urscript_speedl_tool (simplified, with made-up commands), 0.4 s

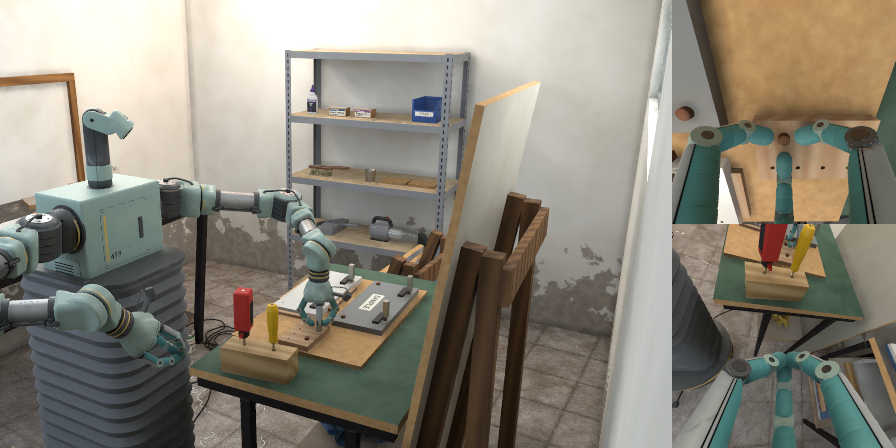R -344 678 1246, 53 67 52, 64 9 -77, 0, tips 0 -5 145, 5 7 148, -8 5 149. L -42 822 1668, 0 100 0, 8 0 -100, 26, tips 0 21 132, 18 -10 132, -18 -10 132. Base. Camera 859, 0 29 96, 100 -1 0

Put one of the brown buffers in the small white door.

right: speedl(in_tool([0.000, -0.001, 0.000, 0.00, 0.00, 0.00]), a=5)
right: rq_move(255)
right: set_thumb([0.000, 0.000, 0.000])
right: set_index([0.000, 0.000, 0.000])
right: set_middle([0.000, 0.000, 0.000])
left: speedl(in_tool([0.000, 0.000, 0.014, 0.00, 0.00, 0.00]), a=5)
left: rq_move(209)
left: set_thumb([0.000, 0.000, 0.000])
left: set_index([0.000, 0.000, 0.000])
left: set_middle([0.000, 0.000, 0.000])
set_base([0.000, 0.000, 0.000])
